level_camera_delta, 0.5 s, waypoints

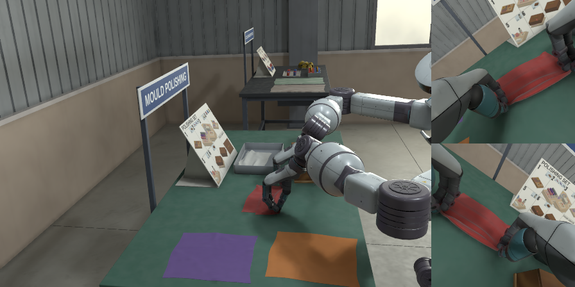R 242 704 1579, 1 100 1, -97 1 26, 0, tips 22 53 153, 31 67 156, 6 61 154. L 185 705 1384, 1 100 0, 96 -1 -26, 0, tips 23 -55 152, 30 -73 154, 6 -64 153. Base. Camera 733, -2 31 95, 100 6 0

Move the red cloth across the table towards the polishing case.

R500500500500500500525t499483499i499513498m500519501 L500500500500500500525t499520501i499493501m500484502 B500500500
